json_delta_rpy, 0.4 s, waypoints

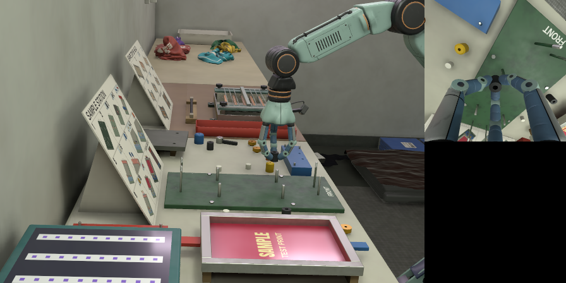R 549 70 86, 0 0 -100, 1 100 0, 15, tips 0 -15 146, 14 8 146, -14 8 146. Base. Camera 824 1477 561, -7 -95 -30, -100 6 5

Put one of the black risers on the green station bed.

{"arm": {"position": {"x": -6.3, "y": 21.6, "z": -10.2}, "rotation": {"roll": 0.0, "pitch": 0.4, "yaw": 0.7}, "grip": 0.00, "thumb": {"thumb_x": 0.0, "thumb_y": 15.9, "thumb_z": -8.9}, "index": {"index_x": -19.9, "index_y": -11.2, "index_z": -12.0}, "middle": {"middle_x": 20.3, "middle_y": -11.8, "middle_z": -13.3}}}
